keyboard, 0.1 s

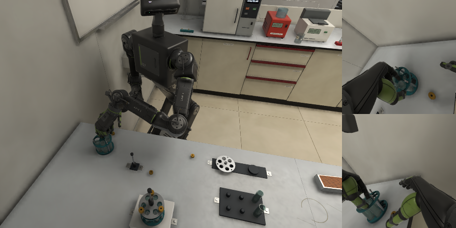R -334 768 736, -19 37 -91, -98 -16 14, 96, tips 15 -12 123, 21 106 124, 4 106 125, -13 107 122, -28 104 102. L -318 737 629, 0 100 -3, 76 2 64, 18, tips 15 -24 124, 15 -70 125, 7 -44 67, -10 -41 59, -22 -41 53. Base. Camera 824, 1 69 73, 100 -1 0

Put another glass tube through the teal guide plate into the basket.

L> r7 middle 0 0 3 ring 0 -1 1
